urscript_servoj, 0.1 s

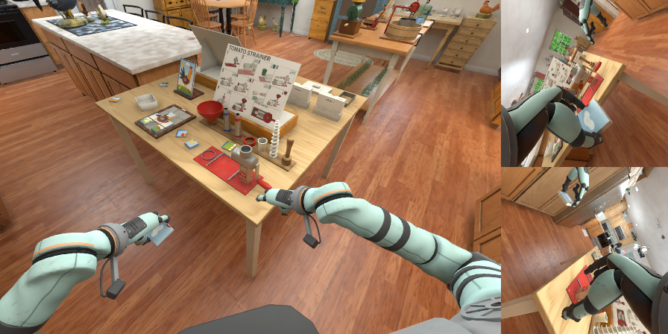R joints 15 50 -28 136 52 -71 24, 390 -150 162, 34 -1 -94, 60 77 22, 46, tips 12 -1 105, 13 79 105, 5 37 62. L joints 11 42 -23 136 55 -78 19, 386 151 161, 34 0 -94, -60 77 -22, 31, tips 12 -10 104, 13 -69 105, 5 -38 53. Torso joints 314. Base. Camera 102 -15 644, 67 -17 -72, -23 -97 2
servoj([0.2531, 0.8644, -0.4931, 2.3676, 0.9088, -1.2382, 0.4166]) # right
rq_move(109) # right
set_thumb([0.012, -0.001, 0.105]) # right
set_index([0.013, 0.079, 0.105]) # right
set_middle([0.005, 0.037, 0.062]) # right
servoj([0.1890, 0.7255, -0.3998, 2.3741, 0.9584, -1.3599, 0.3234]) # left
rq_move(156) # left
set_thumb([0.012, -0.010, 0.104]) # left
set_index([0.013, -0.069, 0.105]) # left
set_middle([0.005, -0.038, 0.053]) # left
set_torso([0.314])
set_base([0.000, 0.000, 0.0000])

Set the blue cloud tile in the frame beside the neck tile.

servoj([0.2488, 0.8687, -0.4897, 2.3678, 0.9103, -1.2311, 0.4125]) # right
rq_move(111) # right
servoj([0.1920, 0.7222, -0.4033, 2.3760, 0.9557, -1.3671, 0.3287]) # left
rq_move(204) # left
set_thumb([0.013, -0.021, 0.103]) # left
set_index([0.014, -0.059, 0.105]) # left
set_middle([0.005, -0.038, 0.052]) # left
set_base([-0.001, 0.015, -0.0126])
